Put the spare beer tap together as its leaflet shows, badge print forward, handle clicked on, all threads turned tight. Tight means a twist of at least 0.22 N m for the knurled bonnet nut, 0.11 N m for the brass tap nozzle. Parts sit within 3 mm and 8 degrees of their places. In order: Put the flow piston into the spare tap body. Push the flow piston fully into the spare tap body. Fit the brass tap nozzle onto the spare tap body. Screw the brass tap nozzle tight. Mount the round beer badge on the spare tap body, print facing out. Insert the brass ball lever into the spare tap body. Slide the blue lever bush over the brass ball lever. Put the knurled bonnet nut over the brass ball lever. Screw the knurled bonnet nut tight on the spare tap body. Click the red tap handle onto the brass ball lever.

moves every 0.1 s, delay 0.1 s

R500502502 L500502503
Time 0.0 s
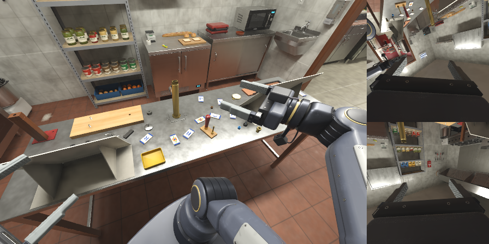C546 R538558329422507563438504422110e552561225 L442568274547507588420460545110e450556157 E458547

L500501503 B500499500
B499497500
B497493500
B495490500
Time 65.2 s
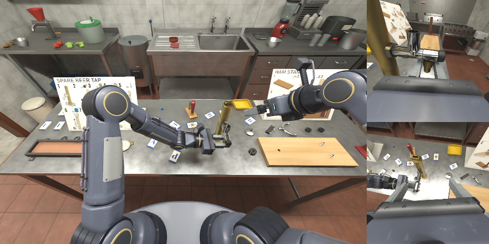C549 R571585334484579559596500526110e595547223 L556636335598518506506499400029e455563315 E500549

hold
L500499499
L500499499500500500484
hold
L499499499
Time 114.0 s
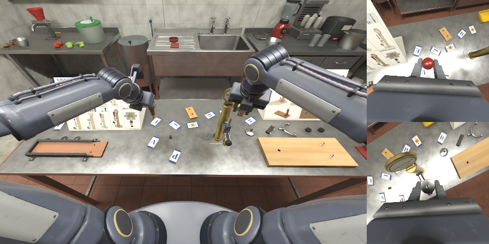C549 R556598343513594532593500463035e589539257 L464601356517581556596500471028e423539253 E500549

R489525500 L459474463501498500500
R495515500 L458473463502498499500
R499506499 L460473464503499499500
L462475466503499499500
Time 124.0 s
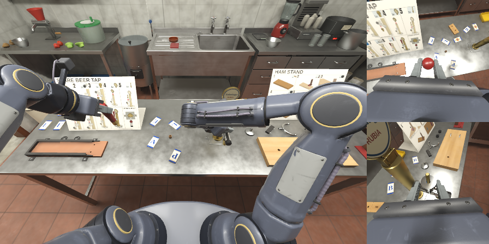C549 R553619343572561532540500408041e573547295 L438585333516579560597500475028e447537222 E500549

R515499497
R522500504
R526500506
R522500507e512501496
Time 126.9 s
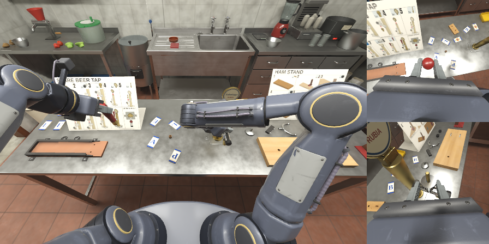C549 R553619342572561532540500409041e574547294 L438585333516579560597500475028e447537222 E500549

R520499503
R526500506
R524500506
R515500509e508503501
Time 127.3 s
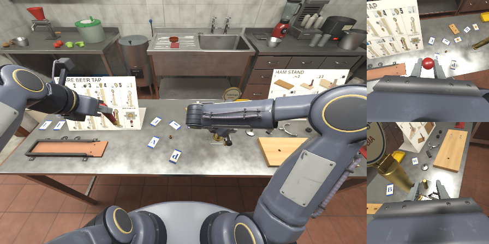C549 R559619344572562533541501409042e577546291 L438585333516579560597500474028e448537221 E500549

R502499510
R489499504
R481499495
R474500492
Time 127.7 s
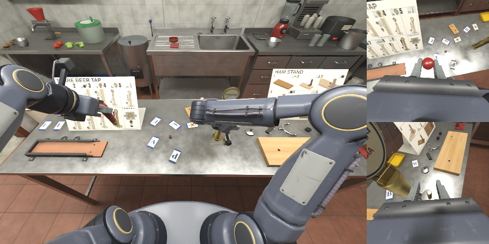C549 R560619347572561531540500408042e576548294 L438585333516579560597500474028e447537222 E500549

R475500491
R485499489
R498499489
R512499494
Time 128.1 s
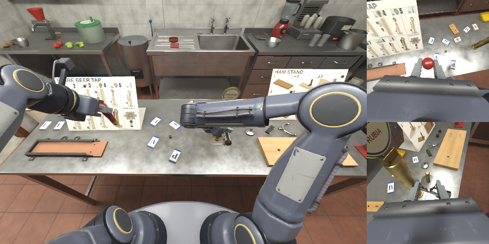C549 R553619343572561532540500408041e574548295 L438585333516579560597500475028e447537222 E500549

R521500503
R526500506
R524500507
R515499509
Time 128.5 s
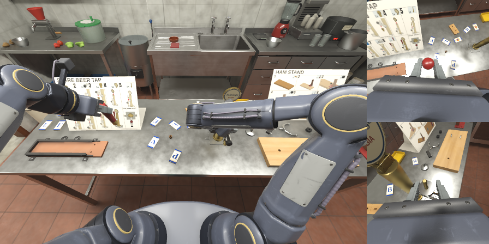C549 R560619344572562532541500409041e578546290 L438585333516579560597500474028e448537221 E500549

R503499509e501506508
R489500503
R481500495
R474499492
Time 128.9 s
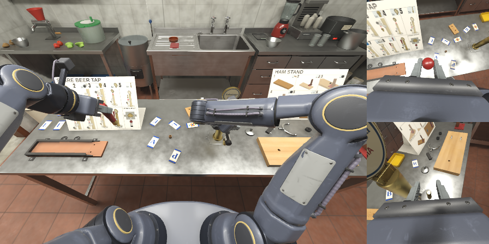C549 R560619347572561531540500408042e576548294 L438585333516579560597500474028e447537222 E500549

R475499492
R484499492
R493499493501498501500
R499499496500492500500
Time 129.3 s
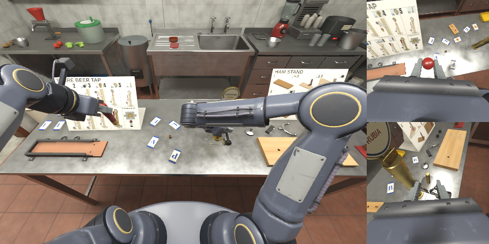C549 R553619344572561532540500408041e573548295 L438585333516579560597500475028e447537222 E500549

R503499500500484500500
R503499502500478500500
R503498502500474500500
R503499503500473500500
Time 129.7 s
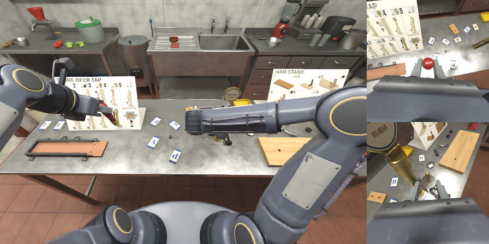C549 R553619344564561546558500419041e578545288 L438585333516579560597500474028e447537222 E500549

R503499504500473501500
R502499502500476501500
R500499500500480500500
R499499500500488500500
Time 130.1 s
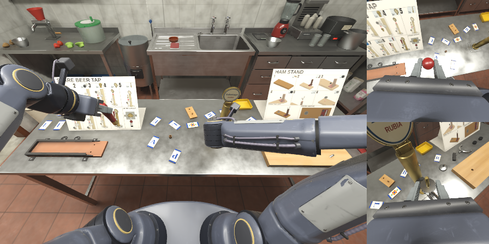C549 R554619345542561567584500447041e585540270 L438585333516579560597500474028e447537222 E500549

R500499500
hold
hold
R500500499500500500485
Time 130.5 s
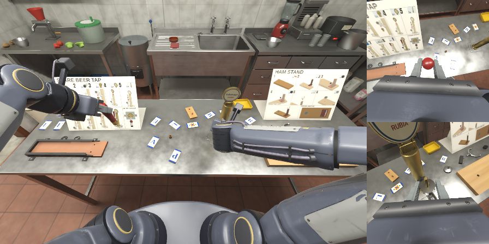C549 R554619345535561571590500456041e586539264 L438585333516579560597500475028e447537222 E500549

hold
hold
hold
hold
hold
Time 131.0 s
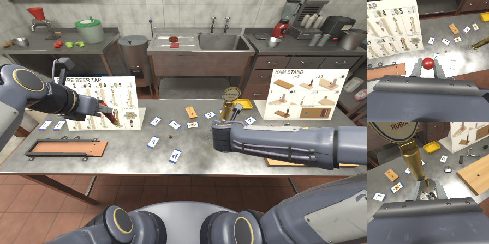C549 R554619345535561571590500456035e586539264 L438585333516579560597500474028e447537222 E500549

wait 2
R501499499500506500500
R502499499500511500500e500505524
R502499499500514500500
R502500499500514500500
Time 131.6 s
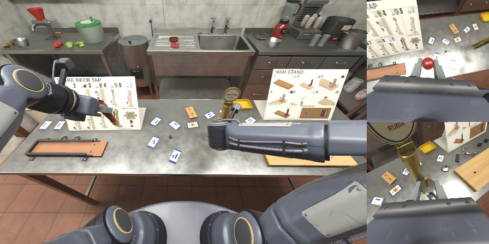C549 R555619345543562566584500445034e585541272 L438585333516579560597500475028e447537222 E500549

R502499499500515500500
R502499498500514500500
R500499499500497500500
hold
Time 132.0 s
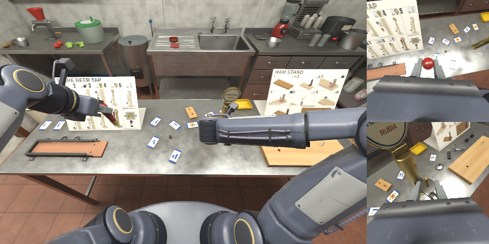C549 R555619345550562561577500436034e584542277 L438585333516579560597500475028e447537222 E500549

hold
hold
hold
R500499499500503500500
R500499499500507500500
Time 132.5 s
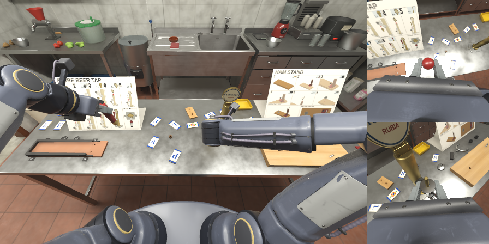C549 R555619345548562562579500439034e584541275 L438585333516579560597500474028e447537222 E500549

R500499499500507500500
hold
R500499499
hold
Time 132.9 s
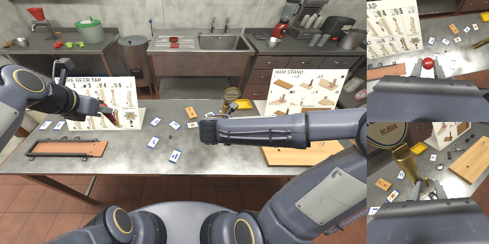C549 R555619345551562560576500435034e584542278 L438585333516579560597500474028e447537222 E500549

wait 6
R500499499500502500516
hold
hold
hold
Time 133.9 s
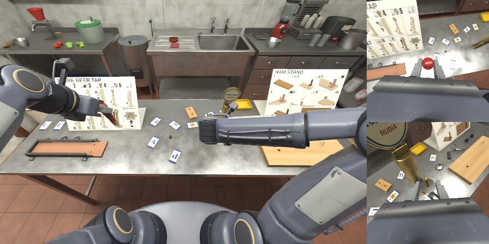C549 R555619345552562559575500434047e583542278 L438585333516579560597500475028e447537222 E500549

hold
hold
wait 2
R498497496 L509498502500503500500
R495493492 L520496504499507499500
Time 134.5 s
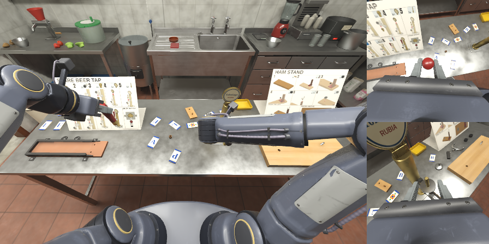C549 R555619345552562559575500434050e583542279 L438585333516579560597500474028e447537222 E500549

R490487488 L536495506499512498500
R488481485500498500500 L550494507499517497500
R491472486499494500500 L559495506498520497500
R498465489498490500500 L562496504498520497500
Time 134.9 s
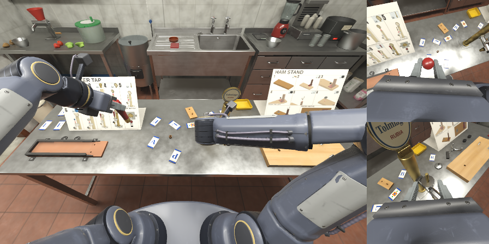C549 R551614341552562559576500434050e583541275 L453584336527579555591497459028e442537226 E500549

R506457493496485501500 L564496503498518497500
R512452497495481501500 L562496503499516499500
R515448498495479501500 L562496503499513501500
R517449499495478501500 L562496504500510502500
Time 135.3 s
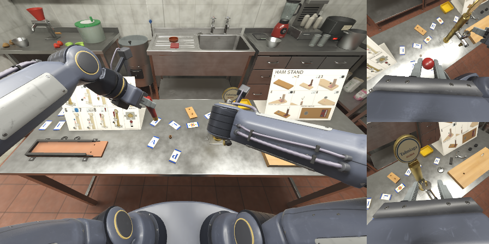C549 R553594338535566566589497455050e583538239 L482582339543580541575494434028e428537244 E500549

R525456499495477501500 L563496505500509502500
R534468498496477500500 L561496505500508502500
R542478496496477500500 L561497504500508503500
R548485495495477501500 L562498503500508503500
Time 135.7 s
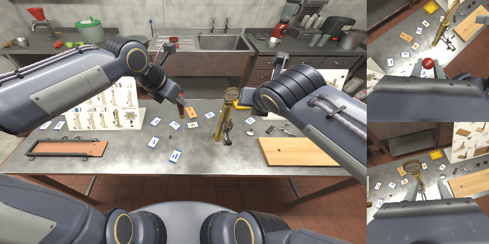C549 R563578337515571569598497482050e582541223 L506581341545582536567495426028e423540266 E500549

R550495494495477501500 L562498502500508503500
R548504494495477500500 L561498502500508503500e543512548
R542515494495478500500 L560498501500508503500e549513542
R535524495495480500500 L557499501500508503500
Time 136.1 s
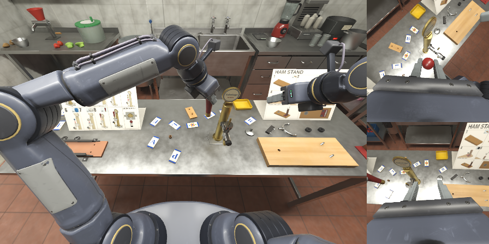C549 R583575335490575565599499516050e586544220 L532580342545584530558498419028e437545290 E500549

R525524496497485499500 L546503500501506502500
R516517496498491499500 L532508500501504501500
R506509496499495499500 L516508499
L504507499500501500500
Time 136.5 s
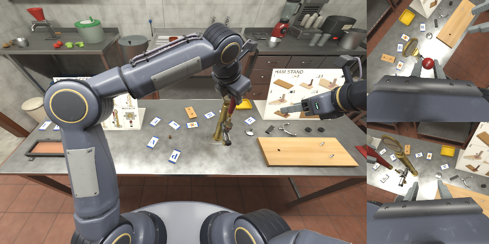C549 R595585334476578557592500539050e589543225 L553583343544586526550500413028e456550301 E500549

hold
L499501499
hold
hold
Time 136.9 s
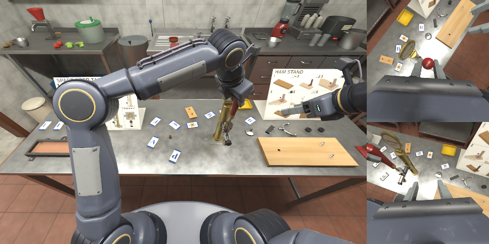C549 R595585334476578557592500539050e589543225 L553584343544586525550500413028e456550301 E500549

R499499499
hold
L498498498
R498499499 L497498498
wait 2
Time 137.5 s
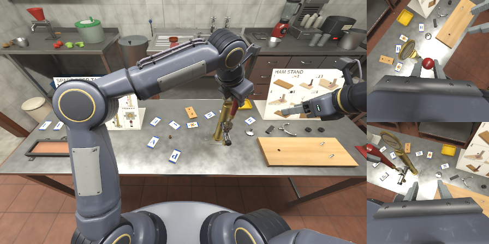C549 R595585334476579557592500539050e589543225 L553584343544586525550500413028e456550301 E500549

hold
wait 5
L499501499
L500503499
L500504499500500501500
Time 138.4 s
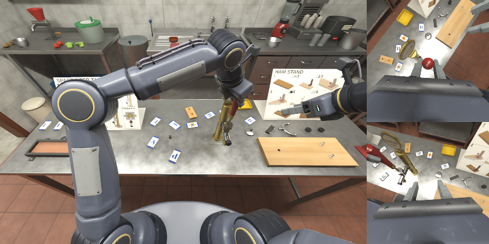C549 R595585334476579557592500539050e589543225 L553585343544586525550500413028e456550301 E500549

L499503499
L499502499
L498503499
L498503499
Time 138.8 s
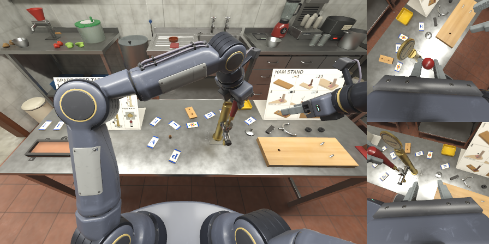C549 R595585334476579557592500539050e589543225 L554586343543587525550501413028e456550301 E500549

L499503499
L499501499
hold
hold
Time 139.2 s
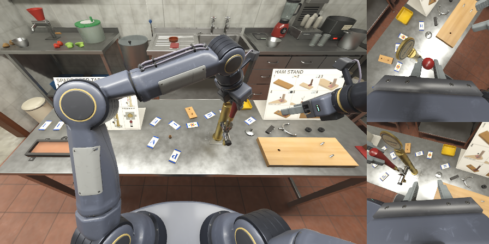C549 R595585334476579557592500539050e589543225 L553588343543587525550501413028e456550301 E500549

L499503499
L499506499
L499507499
L499506499
L499505499
